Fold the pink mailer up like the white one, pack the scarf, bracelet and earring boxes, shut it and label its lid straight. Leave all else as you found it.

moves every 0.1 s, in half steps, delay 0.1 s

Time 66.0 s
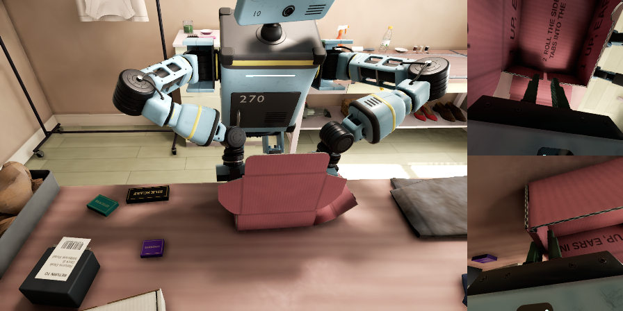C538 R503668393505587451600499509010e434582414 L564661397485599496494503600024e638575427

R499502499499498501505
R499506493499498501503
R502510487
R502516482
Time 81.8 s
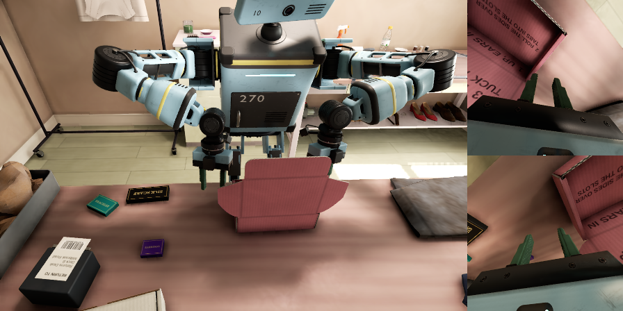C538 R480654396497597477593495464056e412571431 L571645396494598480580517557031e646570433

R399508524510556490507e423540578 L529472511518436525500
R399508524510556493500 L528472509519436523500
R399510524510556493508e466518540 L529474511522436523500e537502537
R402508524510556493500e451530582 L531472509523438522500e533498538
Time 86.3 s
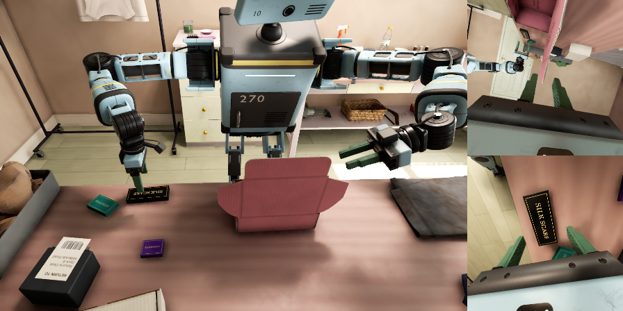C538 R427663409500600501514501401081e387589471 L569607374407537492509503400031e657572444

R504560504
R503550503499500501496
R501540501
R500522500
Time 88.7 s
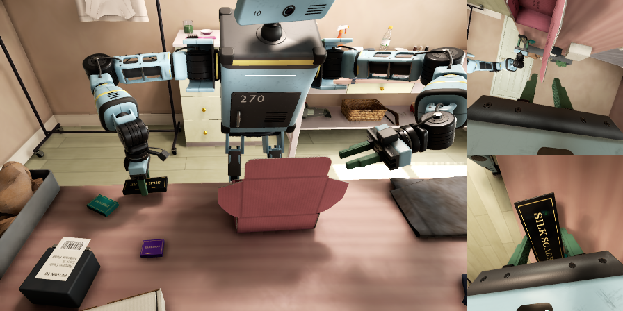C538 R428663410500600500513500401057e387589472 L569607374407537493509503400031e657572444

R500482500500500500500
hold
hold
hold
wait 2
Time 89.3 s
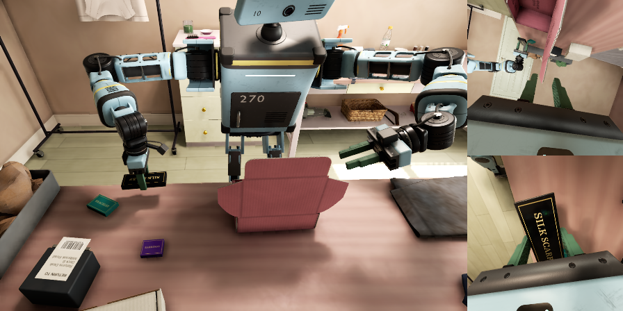C538 R428661410500600500513500401057e387589473 L569607374407537493509503400031e657572444

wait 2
R500478503
R504458502
R527456497500502500500
R554464493
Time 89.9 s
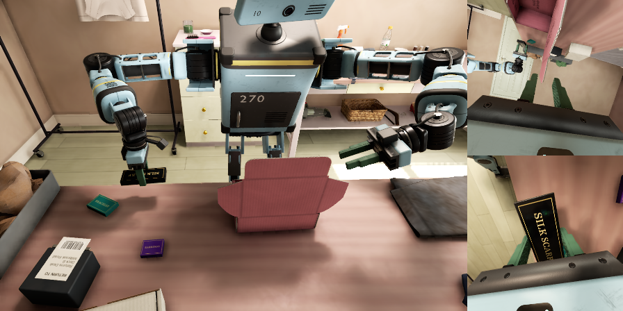C538 R430654410500600500512500401057e387588472 L569607374407537493509503400031e657572444

R577478488
R590492487e522478427
R595498487e531474419
R598498485499502499500e538472415
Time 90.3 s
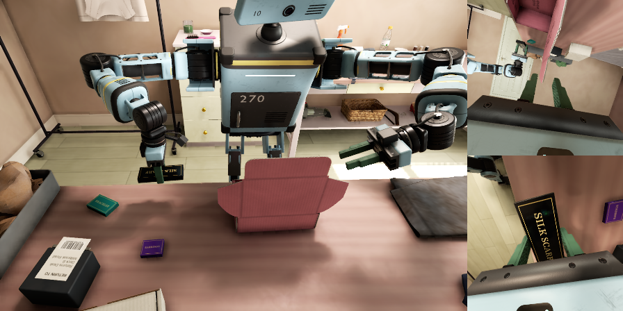C538 R448651407500600500512500401057e392583457 L569607374407537493509503400031e657572444

R597500486
R598500487
R598498487
R597498486501502499500
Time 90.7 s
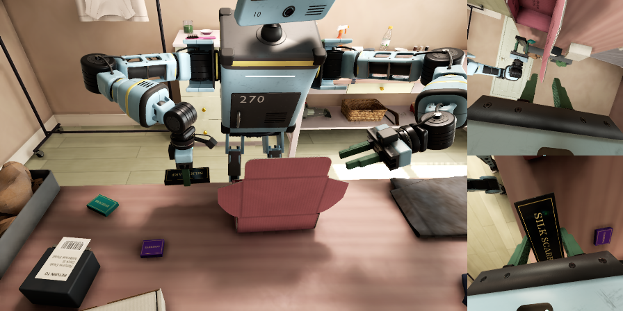C538 R470651404500600500511500401057e403579438 L569607374407537493509503400031e657572444

R598498485
R597500486e577486430
R598498487
R598498487499502499500
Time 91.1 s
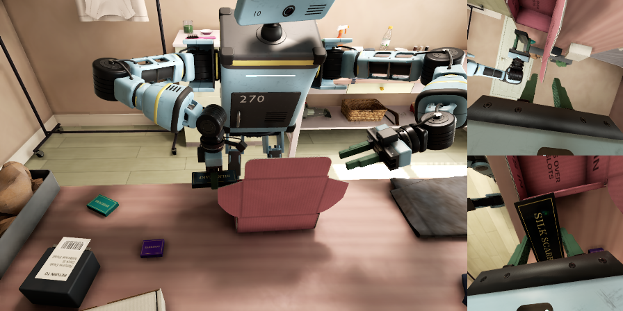C538 R491650401500600500510500401057e420577422 L569607374407537492509503400031e657572444

R598500487
R597498486
R595498487500502500500e587496462
R594498486e590498467
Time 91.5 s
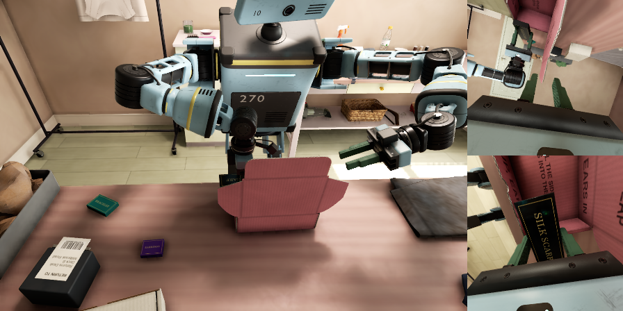C538 R513650398500600500509500400057e440577412 L569607374407537493509503400031e657572444

R592502487e590504473
R585512488e583510480
R563534491e561522486
R537558493e538534491
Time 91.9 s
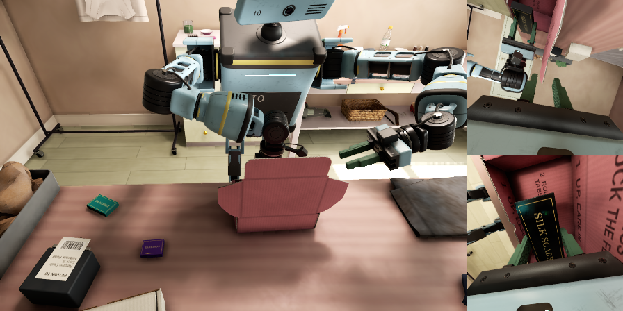C538 R531654395499600500508500400057e458579407 L569607374407537493509503400031e657572444

R514582498e521546494
R504588499e511548498
R500574500
R500550500
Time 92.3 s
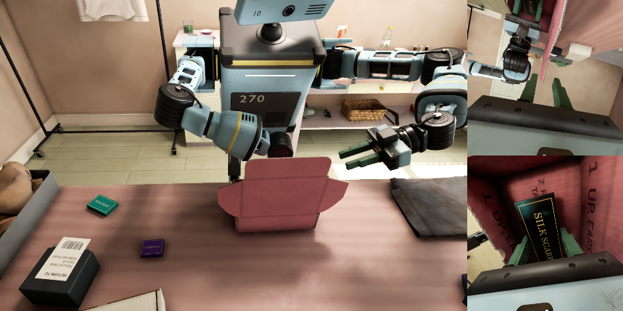C538 R533671395500600500508500400057e462589407 L569607374407537492509503400031e657572444

R499532501
R500516500
R500506500
hold
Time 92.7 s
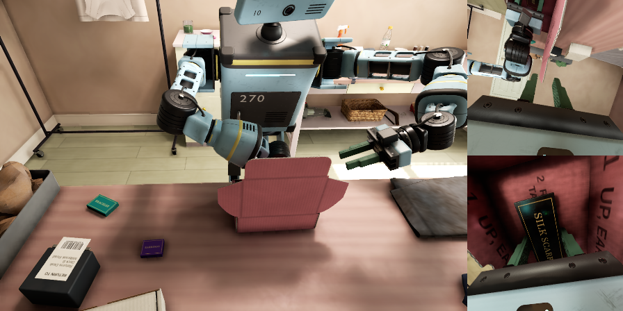C538 R533676395500600500508500400057e463592407 L569607374407537493509503400031e657572444

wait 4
R499498499
hold
hold
hold
R500500500500500500511
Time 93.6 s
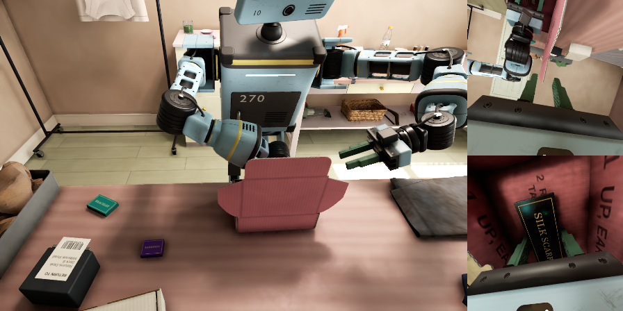C538 R532676395500600500508500400057e462592407 L569607374407537493509503400031e657572444

hold
hold
hold
R500488500
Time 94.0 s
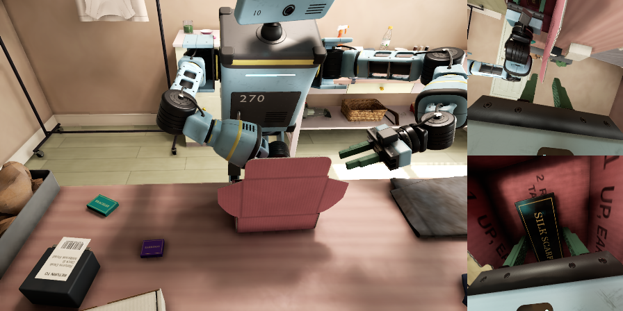C538 R532676395500600500508500400068e462592407 L569607374407537493509503400031e657572444

R500468500
R500442500
R501420501
R493414501500502500503
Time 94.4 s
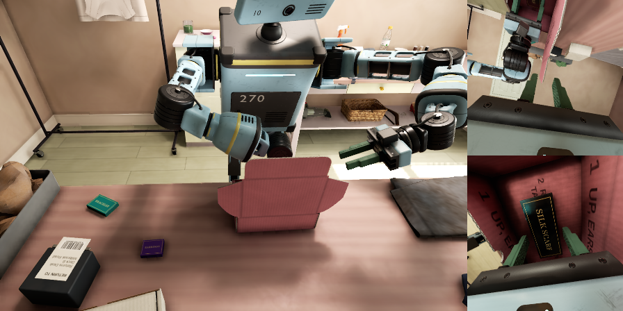C538 R533664395500600500508500400068e461586407 L569607374407537493509503400031e657572444

R482420501
R459446500500504500500e454462510
R432474498500508500500e434474515
R411496499501510501500
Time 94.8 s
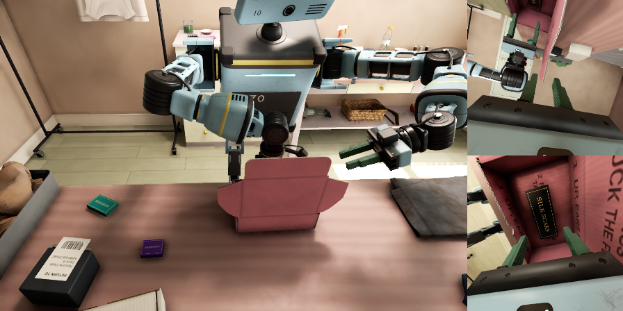C538 R524652395500600500505500400071e451578409 L569607374407537493509503400031e657572444

R402502498500512500500
R401506500500512500500
R402506498500510500503
R402506498501510501500e417500543
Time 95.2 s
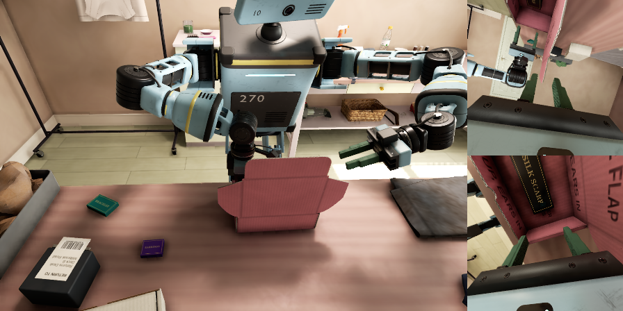C538 R502653395500600499496499400074e431578416 L569607374407537493509503400031e657572444

R402504498501510501500e421498547
R404504497500510500500e425500551
R402504498500512500500
R400504498501512501500
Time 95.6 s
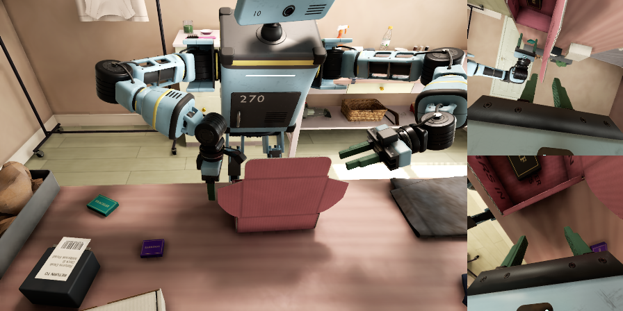C538 R481654395501600500488500401074e414579427 L569607374407537493509503400031e657572444

R402506498501510501503
R401506497500510500500
R402506498500512500500
R401504500500512503500e456506561
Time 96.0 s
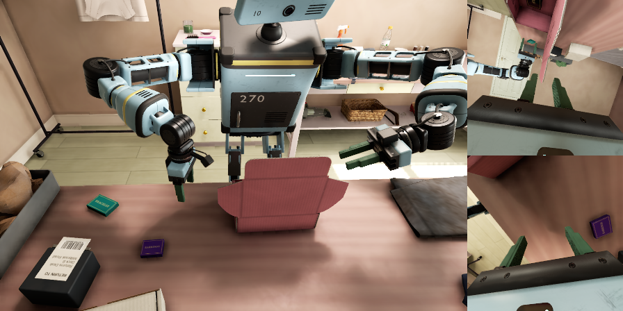C538 R459655394501600500480500402077e401582441 L569607374407537493509503400031e657572444

R401504500500510503500e460504562
R401504497500510500500e464508561
R402506498500510500500
R401506500501512501503 L500504500501500499500
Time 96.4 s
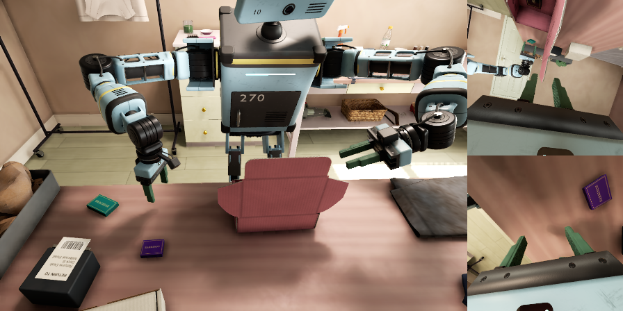C538 R438656394501600500472500404077e393584454 L569607374407537493509503401031e657572444

R402502498499512501500
R402504498499510501500
R402504498500510500500
R402504498500512500500
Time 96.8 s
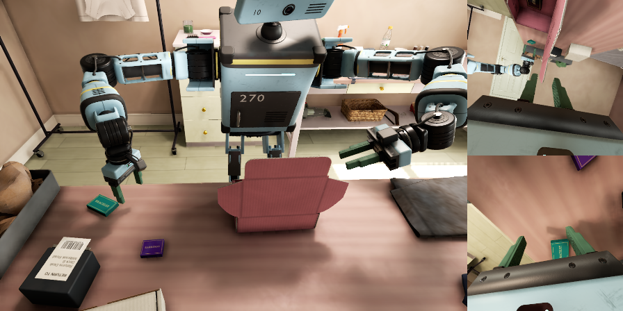C538 R416657394501600500464500407080e389586464 L569607374408538493509504401031e657572444

R402504498501512501500
R414504499501510501500
R436502499499506501500
R462502500499504501500
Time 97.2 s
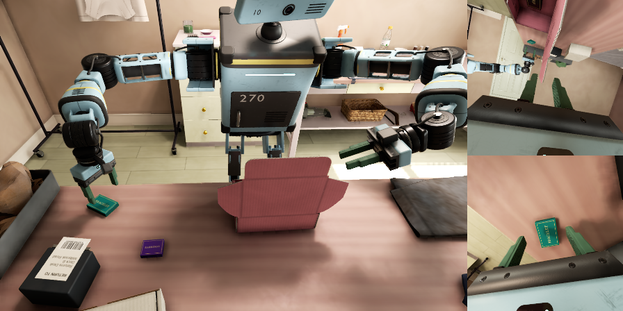C538 R398658394500600500457500409080e388587468 L569607374408538493509504401031e657572444

R483502499
hold
hold
R500500500
hold
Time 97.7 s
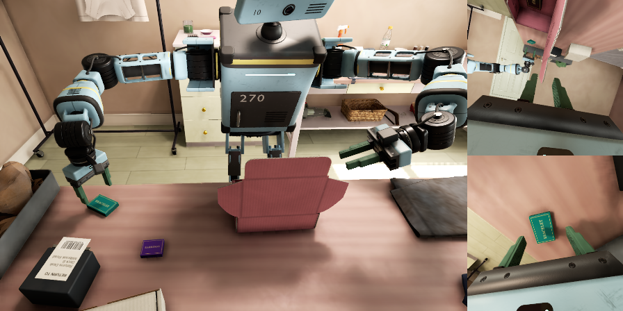C538 R395658394500600500457500410080e388588469 L569607374408538493509504401031e657572444

hold
R507534504
R511568509500502500496
R508572509
R506560503
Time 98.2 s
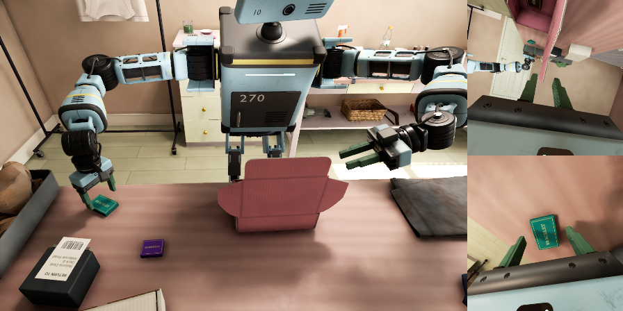C538 R397669395500600500456500410076e388589467 L569607374408538493509504401031e657572444

R503550503500500500496e503502483
R501540501
R501520499
R500506500
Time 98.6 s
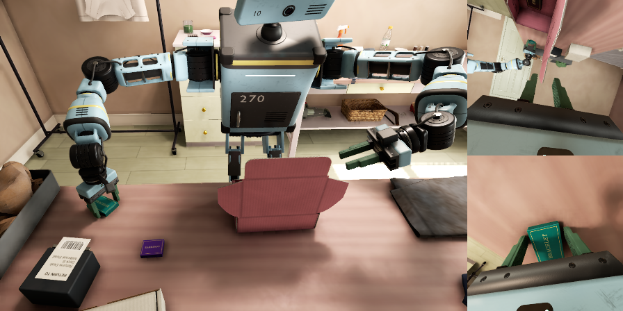C538 R397677396500600500456500410072e389590464 L569607374408538493509504401031e657572444

hold
R500502500500500500496
hold
R499502499500500500496
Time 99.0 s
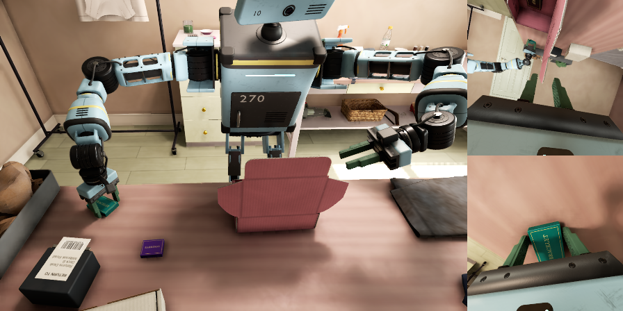C538 R398677396500600501456501410068e389590464 L569607374408538493509504401031e657572444

hold
R499500499499500501496
hold
R499502499497500500496
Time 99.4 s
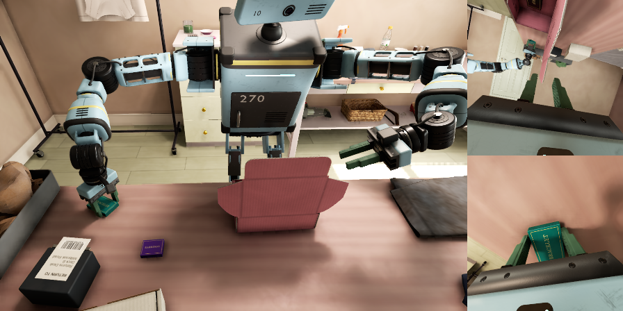C538 R397677396500600501456501410061e389590464 L569607374408538493509504401031e657572444

hold
R499502499500500500496
hold
R499502499500500500496
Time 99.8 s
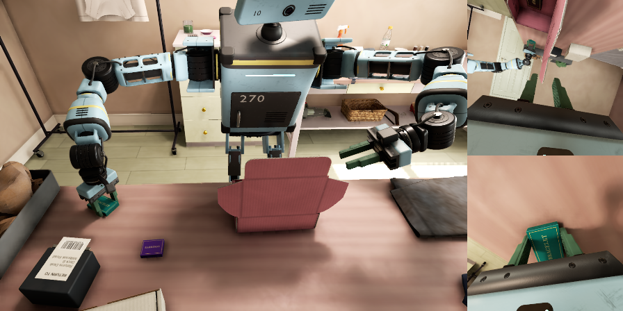C538 R397677396500600500456500410056e389590464 L569607374408538493509504401031e657572444

hold
R500496500
R500468500
R500438500500500500506
R500426500
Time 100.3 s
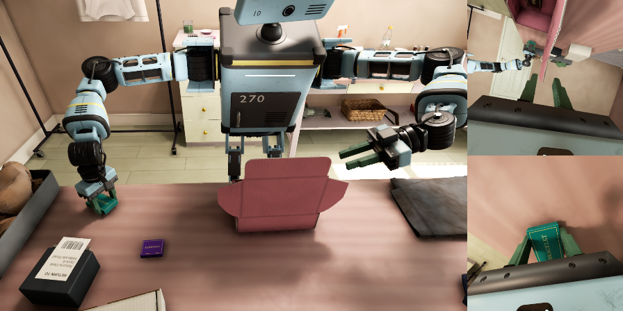C538 R397670395500600500456500410055e388589467 L569607374408538493509504401031e657572444

R501434501
R500458500
R500482500
hold
